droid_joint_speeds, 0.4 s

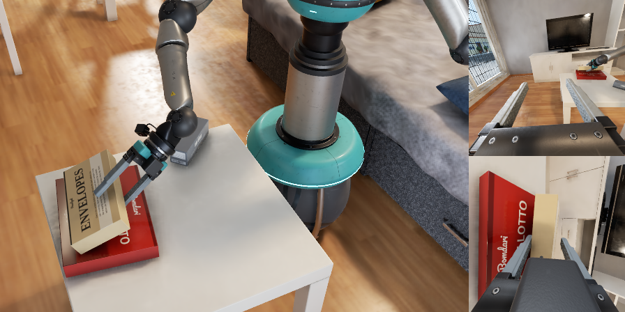R joints 46 34 -75 61 -3 -56 22, 577 -342 554, 67 -49 -56, 34 -47 81, 59. L joints -9 34 51 82 114 -89 102, 347 416 775, 75 -65 -7, -66 -75 -1, 80. Torso joints 47. Camera 1265 128 1395, -72 -20 -67, -30 95 3

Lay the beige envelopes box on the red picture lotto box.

[0.03, -0.01, 0.07, -0.13, 0.43, 0.21, -0.26, 0.00, 0.00, 0.00, 0.00, 0.00, 0.00, 0.00, 0.00, 0.00, 0.000]
